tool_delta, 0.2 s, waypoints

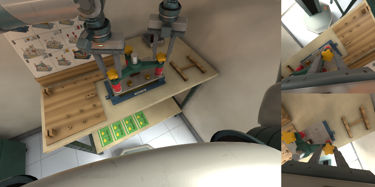R 92 364 419, 0 100 0, 98 0 -17, 47. L -115 364 318, 0 100 0, -100 0 3, 47. Base. Camera 549, 0 85 52, 100 0 0

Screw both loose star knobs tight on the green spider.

R500500500500500571490 L501499501500500572490 B500500500
